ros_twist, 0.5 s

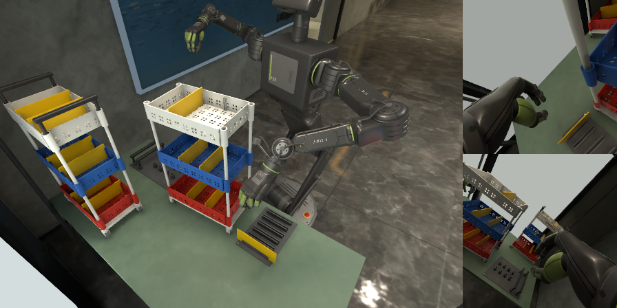R 273 -448 587, 36 17 -92, 83 39 39, 25, tips 15 27 124, 24 66 125, 6 67 125, -10 40 66, -22 39 60. L 519 318 323, 4 -1 -100, -100 -3 -4, 16, tips 15 -31 124, 24 -63 125, 7 -62 125, -10 -40 66, -22 -39 59. Base. Camera 876 738 1002, -43 -63 -64, -81 58 -2

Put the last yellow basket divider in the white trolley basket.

right_twist: {linear: {x: 0.000, y: 0.000, z: 0.000}, angular: {x: 0.00, y: 0.00, z: 0.00}}
right_gripper: {position: 0.025}
right_thumb: {thumb_x: 0.000, thumb_y: 0.000, thumb_z: 0.000}
right_index: {index_x: 0.000, index_y: 0.000, index_z: 0.000}
right_middle: {middle_x: 0.000, middle_y: 0.000, middle_z: 0.000}
right_ring: {ring_x: 0.000, ring_y: 0.000, ring_z: 0.000}
right_little: {little_x: 0.000, little_y: 0.000, little_z: 0.000}
left_twist: {linear: {x: -0.043, y: 0.019, z: -0.267}, angular: {x: 0.01, y: 0.01, z: 0.46}}
left_gripper: {position: 0.016}
left_thumb: {thumb_x: 0.000, thumb_y: 0.000, thumb_z: 0.000}
left_index: {index_x: 0.000, index_y: 0.000, index_z: 0.000}
left_middle: {middle_x: 0.000, middle_y: 0.000, middle_z: 0.000}
left_ring: {ring_x: 0.000, ring_y: 0.000, ring_z: 0.000}
left_little: {little_x: 0.000, little_y: 0.000, little_z: 0.000}
cmd_vel: {linear: {x: 0.000, y: 0.000}, angular: {z: 0.000}}
